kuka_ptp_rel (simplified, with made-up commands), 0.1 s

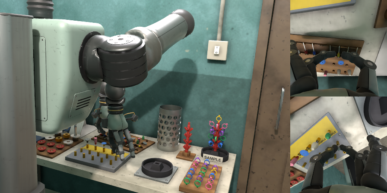R joints 111 11 -126 126 -56 3 -42, 353 -77 59, -5 -8 -100, -49 -87 9, 2, tips 0 -11 145, 23 79 145, 0 9 146, -23 79 145. L joints 97 18 -117 91 -62 7 64, 533 72 32, -1 -5 -100, 18 98 -5, 12, tips 0 16 129, 23 -102 129, 0 -14 131, -23 -103 129. Torso joints 719. Base. Camera -531 -540 500, 91 36 -22, 38 -92 5

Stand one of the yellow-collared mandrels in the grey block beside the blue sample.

R: PTP_REL {A1 -0.09, A2 -0.04, A3 -0.06, A4 -0.10, A5 0.03, A6 -0.06, A7 -0.06}
R: GRIP(0.0)
L: GRIP(11.9)
